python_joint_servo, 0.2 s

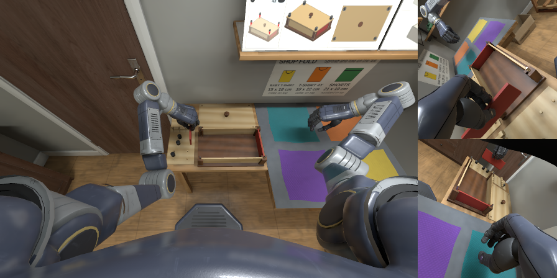R joints 45 54 1 46 34 -115 -109, 469 -472 173, 0 -1 -100, 27 96 0, 15, tips 15 32 124, 21 62 125, 3 62 125, -13 62 122, -27 64 109. L joints -17 31 23 84 30 -109 -94, 484 84 161, 17 -5 -98, 15 99 -2, 0, tips 16 -39 124, 22 -55 126, 4 -52 124, -12 -49 122, -28 -50 110. Torso joints 661. Base. Head 0 60. Camera 101 -2 725, 50 0 -87, 0 -100 0
right.servo_j([0.783, 0.951, 0.021, 0.794, 0.597, -2.013, -1.901])
right.gripper.move(0.015)
right.move_thumb(0.015, 0.032, 0.124)
right.move_index(0.021, 0.062, 0.125)
right.move_middle(0.003, 0.062, 0.125)
right.move_ring(-0.013, 0.062, 0.122)
right.move_little(-0.027, 0.064, 0.109)
left.servo_j([-0.296, 0.540, 0.406, 1.466, 0.515, -1.907, -1.646])
left.gripper.move(0.000)
left.move_thumb(0.016, -0.039, 0.124)
left.move_index(0.022, -0.055, 0.126)
left.move_middle(0.004, -0.052, 0.124)
left.move_ring(-0.012, -0.049, 0.122)
left.move_little(-0.028, -0.050, 0.110)
torso.move(0.661)
base.move(0.000, 0.000, 0.000)
head.move(0.002, 1.049)

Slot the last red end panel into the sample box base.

right.move_ring(-0.013, 0.061, 0.122)
left.servo_j([-0.379, 0.456, 0.400, 1.568, 0.544, -1.879, -1.567])
left.move_thumb(0.017, -0.073, 0.106)
left.move_index(0.019, -0.032, 0.115)
left.move_middle(0.004, -0.046, 0.121)
left.move_ring(-0.011, -0.043, 0.119)
left.move_little(-0.027, -0.051, 0.110)
base.move(0.000, 0.000, 0.001)
head.move(0.000, 1.048)
